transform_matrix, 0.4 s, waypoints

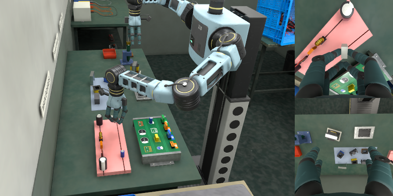R 360 -322 277, 0 0 -100, 0 100 0, 112, tips 19 -66 131, 19 66 131, -19 66 131, -19 -66 131. L 507 170 91, 0 0 -100, -68 -74 0, 8, tips 19 13 130, 19 -11 131, -19 -6 130, -19 4 130. Base. Camera 596 1181 826, -18 -83 -52, -98 19 4
right matrix: -1.000 0.000 -0.003 0.360 0.000 1.000 0.002 -0.322 0.003 0.002 -1.000 0.277; gripper: 0.112; thumb: 0.019 -0.066 0.131; index: 0.019 0.066 0.131; middle: -0.019 0.066 0.131; ring: -0.019 -0.066 0.131
left matrix: 0.737 -0.675 0.004 0.507 -0.675 -0.738 -0.002 0.170 0.004 -0.001 -1.000 0.091; gripper: 0.008; thumb: 0.019 0.013 0.130; index: 0.019 -0.011 0.131; middle: -0.019 -0.006 0.130; ring: -0.019 0.004 0.130
base: 0.000 0.000 0.000

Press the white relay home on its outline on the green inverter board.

right matrix: -1.000 0.000 -0.002 0.361 0.000 1.000 0.001 -0.322 0.002 0.001 -1.000 0.277
left matrix: 0.996 0.090 0.000 0.440 0.090 -0.996 -0.007 0.171 -0.001 0.007 -1.000 0.097; gripper: 0.000; thumb: 0.019 -0.004 0.122; index: 0.019 0.017 0.114; middle: -0.019 0.020 0.113; ring: -0.019 -0.022 0.112
